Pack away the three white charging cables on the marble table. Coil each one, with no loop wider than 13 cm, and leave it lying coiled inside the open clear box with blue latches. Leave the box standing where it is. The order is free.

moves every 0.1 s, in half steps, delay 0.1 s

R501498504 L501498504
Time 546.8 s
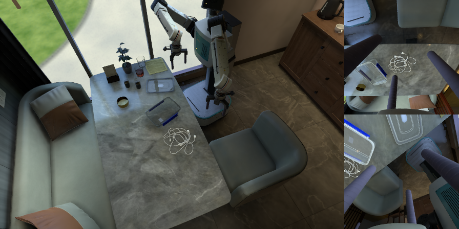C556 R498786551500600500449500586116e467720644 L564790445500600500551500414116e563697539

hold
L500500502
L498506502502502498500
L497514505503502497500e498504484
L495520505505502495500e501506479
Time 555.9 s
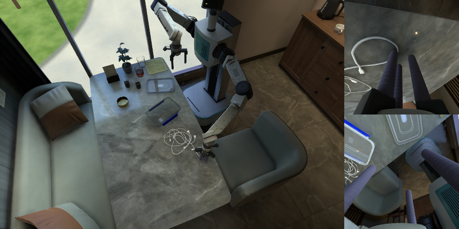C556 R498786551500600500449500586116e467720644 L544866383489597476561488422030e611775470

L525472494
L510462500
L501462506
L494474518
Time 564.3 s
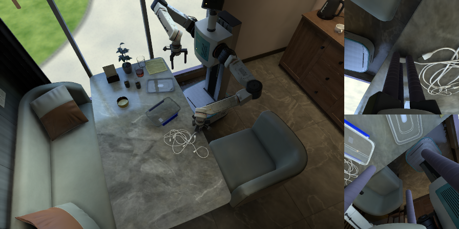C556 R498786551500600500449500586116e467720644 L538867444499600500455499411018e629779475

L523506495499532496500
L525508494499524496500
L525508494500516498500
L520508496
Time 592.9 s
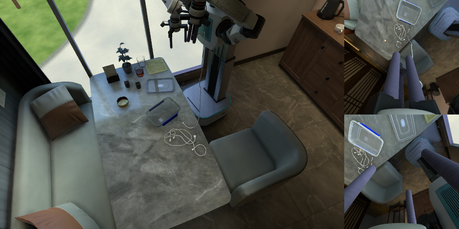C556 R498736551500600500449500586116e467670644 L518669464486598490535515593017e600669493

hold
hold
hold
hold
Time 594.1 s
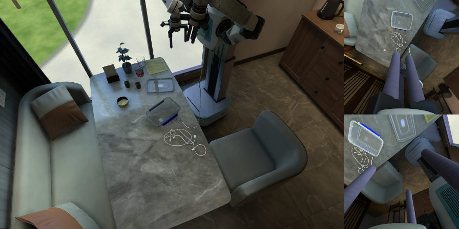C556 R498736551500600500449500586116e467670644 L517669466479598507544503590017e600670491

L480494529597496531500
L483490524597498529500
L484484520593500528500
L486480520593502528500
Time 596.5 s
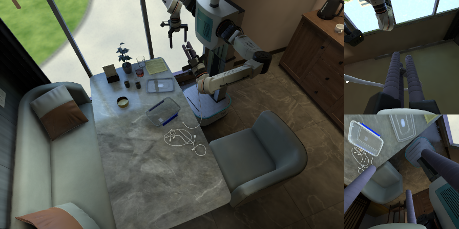C556 R498736551500600500449500586116e467670644 L511680474459462583409512461017e621714474

L505512503532532433500
L503510503532530433500
L503510505532530431500
L503508503534530431500
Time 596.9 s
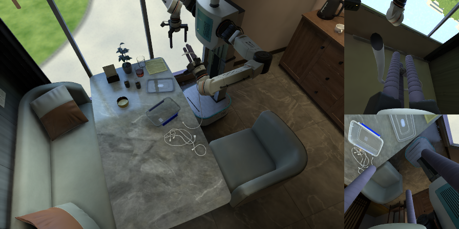C556 R498736551500600500449500586116e467670644 L512683474460462583423563491017e621715474

L502508502534530433500
L502510502532532433500
L500510502532532431500
L498510502534530431500
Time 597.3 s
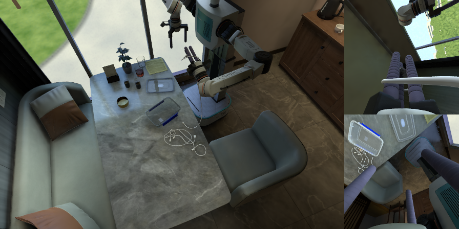C556 R498736551500600500449500586116e467670644 L513685474460462583467591525017e622715474

L498510502534530431500
L498512500534530433500
L498512500532530433500
L496514501534532431500
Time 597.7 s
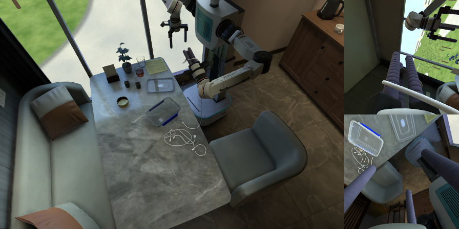C556 R498736551500600500449500586116e467670644 L512688473459462583523583550017e621715474

L494514501534532431500
L495516503533532429500
L497516503533532429500e484480500
L497516503535532428500e484476502
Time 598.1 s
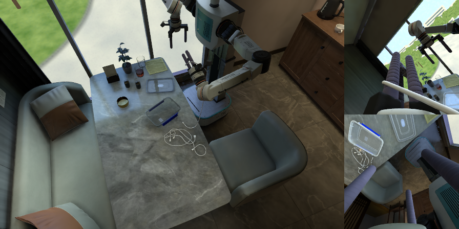C556 R498736551500600500449500586116e467670644 L511692472459463583572543555017e620714473

L497516503535532428500e484482500
L495520503534532431500e480478501
L495520505534532431500e478474501
L497518505532530431500e482482500
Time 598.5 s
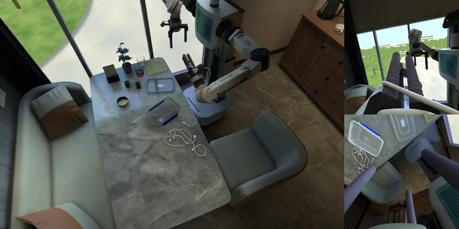C556 R498736551500600500449500586116e467670644 L510697472459462583591484538017e617709474

L499516504527526440500e485490499
L501512504520518461500
L501506506510510479500
L501500506504504491500
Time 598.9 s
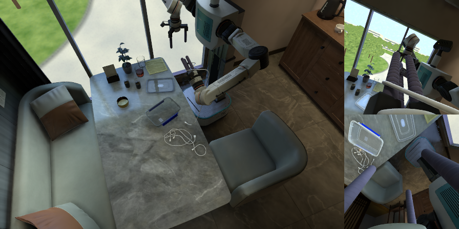C556 R498736551500600500449500586116e467670644 L509701472459462583580441513017e615707474

hold
hold
hold
hold
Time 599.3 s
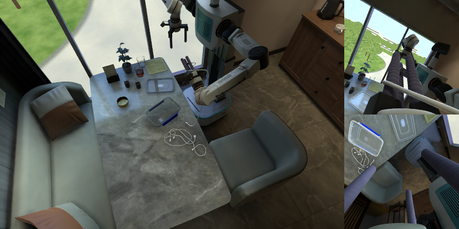C556 R498736551500600500449500586116e467670644 L509701472459462583578438510017e615707474

hold
hold
L501498504493496506500
L501498506485492514500
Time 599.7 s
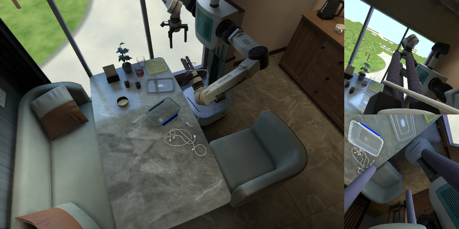C556 R498736551500600500449500586116e467670644 L509701472459462583578438510017e615707474

L502498508471488527500
L504500507458482542500
L504502509449480555500
L504502509442482560500e500498502
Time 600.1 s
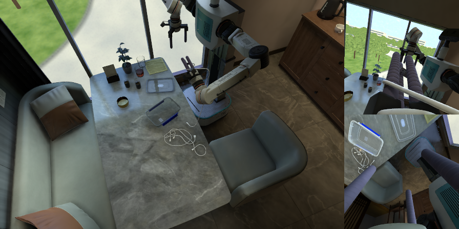C556 R498736551500600500449500586116e467670644 L509702472458471586587460529017e616706474

L504502509438484563500e502502500
L506502509439488565500
L507506511438494563500
L507508511435498558500
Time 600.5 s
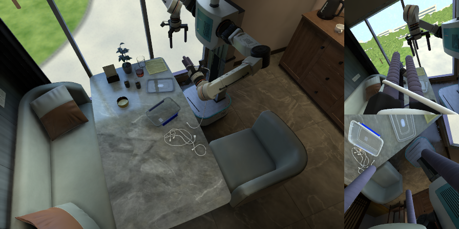C556 R498736551500600500449500586116e467670644 L510703473456491589587521545017e617705475

L504510509439502538500
L503512505445504512500
L501510504467498481500
L497508505493490452500
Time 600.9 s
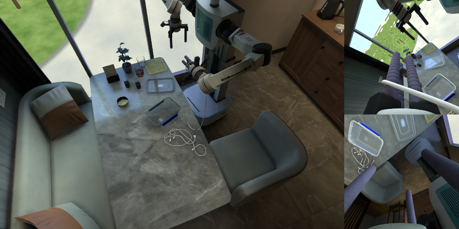C556 R498736551500600500449500586116e467670644 L511706474457519588575561524017e618701476

L497504503516482435500
L496500501533476427500
L496498501540472425500
L496498501543472427500
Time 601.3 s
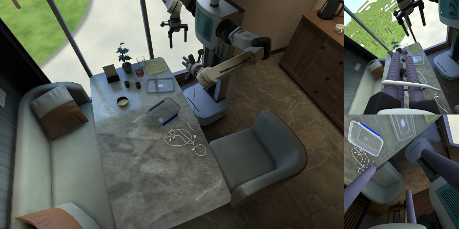C556 R498736551500600500449500586116e467670644 L510707474458531586591520537017e615693479

L498500500539474428500
L498502500534476431500
L498506502514478435500e471456519
L500514502487482443500
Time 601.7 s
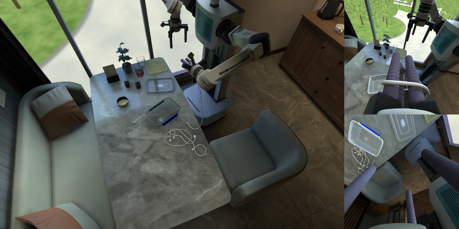C556 R498736551500600500449500586116e467670644 L509708473457529586575458551017e613688481

L504518499456488452500
L507522494431498458500
L509522488418504463500
L513518483414506464500
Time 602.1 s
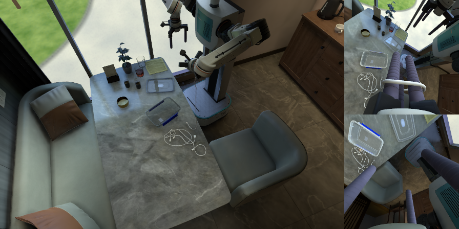C556 R498736550500600500449500586116e467670644 L509712471467565568551452571017e607671491

L514514480418506465500e462422587
L512508481429508469500e470446566
L511506483443506476500e483474535
L508502488462504484500e495496507
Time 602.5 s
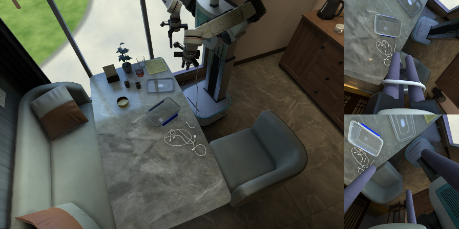C556 R498736551500600500449500586116e467670644 L512715467491598519547487587017e600654509

L506500492477502491500e497504495
L503498497491502496500e494502493
hold
hold
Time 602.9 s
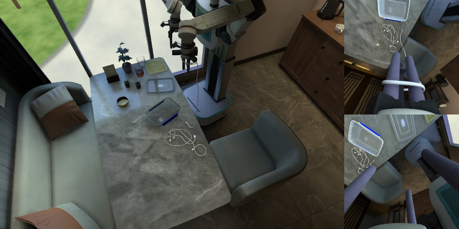C556 R498736550500600500449500586116e467670644 L513716464499600500548501587017e601654511

hold
hold
hold
hold
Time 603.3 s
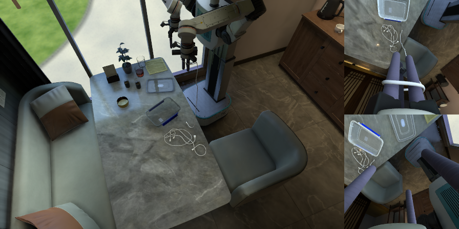C556 R498736551500600500449500586116e467670644 L512716464499600500549501587017e601654511

hold
L503488505e494504493
L504478507e498508490
L506460509500502498500e499510488
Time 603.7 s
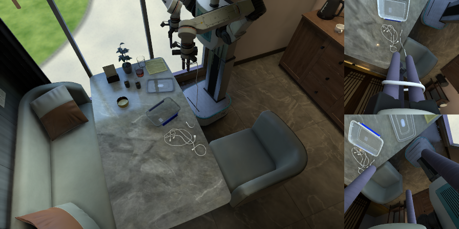C556 R498736551500600500449500586116e467670644 L513715464499600500549500587017e601654510

L508442508500506498500e497508488
L510426508500506500500e493502495
L510418510500506500500e487494505
L511414512500508500500e481488515
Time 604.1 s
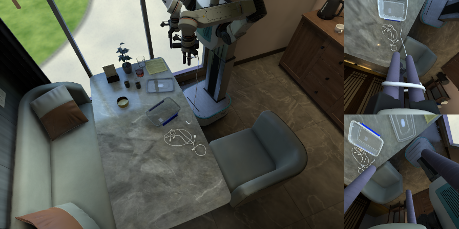C556 R498736551500600500449500586116e467670644 L514704465500600500551500586017e602655509

L511416512500508498500e474486520
L511418512500508498500e467482528
L510422510500510500500e461476537
L508434508500518500500e463480535
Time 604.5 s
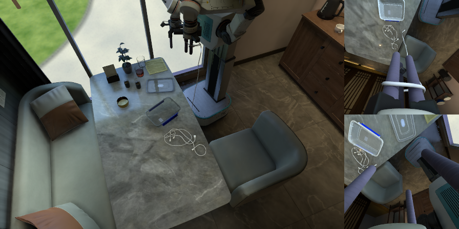C556 R498736551500600500449500586116e467670644 L516686467500600500557500582017e599652514

L506450509500526498500e467488526
L506472509500536498500e477492517
L504488507500546500500e490500502
L504496507500554500500
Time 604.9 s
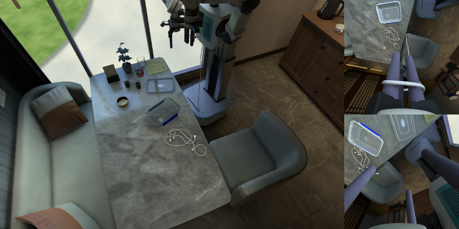C556 R498736551500600500449500586116e467670644 L518675468500600500572500570017e593648520

L504498507500558500500
L504498507500568500500
L506498509500576500500e511524459
L506498509500586500500e512528452
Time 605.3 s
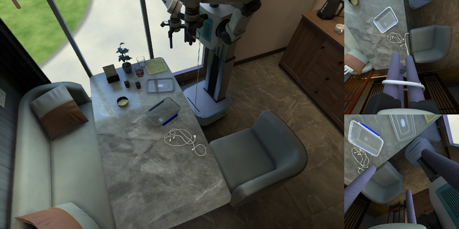C556 R498736550500600500449500586116e467670644 L518674469500600500595500530017e595650517

L508498506500592500500e508530455
L508498506500596500500e505530458
L510498506500598500500e501530461
L509498504500598500500e498528464
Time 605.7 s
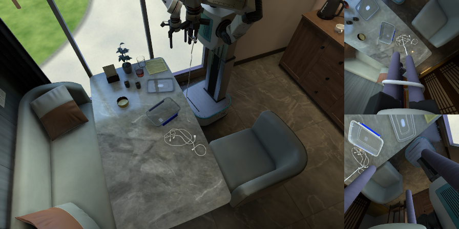C556 R498736551500600500449500586116e467670644 L519674470500600500592500462017e599656507

L507498503500594500500
L507498503500588500500
L507498503500582498500
L506498501500578500500
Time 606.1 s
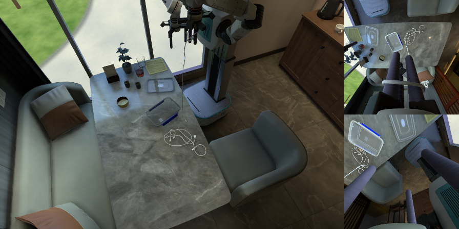C556 R498736551500600500449500586116e467670644 L521674469500600501544501410017e600661501

L504496501498576500500
L504496499498578500500
L503498497500578500500
L503498497500578500500
